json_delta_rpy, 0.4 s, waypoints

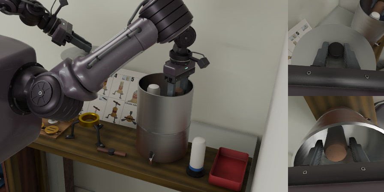R 502 -343 209, 0 0 -100, -98 19 0, 52. L 489 -3 311, 49 -67 -56, -80 -60 0, 29. Base. Camera -478 -738 751, 79 41 -46, 48 -88 4

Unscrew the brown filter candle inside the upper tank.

{"right": {"position": {"x": 0.5, "y": -0.1, "z": 0.1}, "rotation": {"roll": -0.1, "pitch": -0.5, "yaw": -49.7}}, "left": {"position": {"x": -0.1, "y": 0.2, "z": 0.5}, "rotation": {"roll": -0.1, "pitch": 0.0, "yaw": 0.0}, "grip": 0.01}, "base": {"forward": 0.1, "left": 0.0, "turn_left": 0.0}}
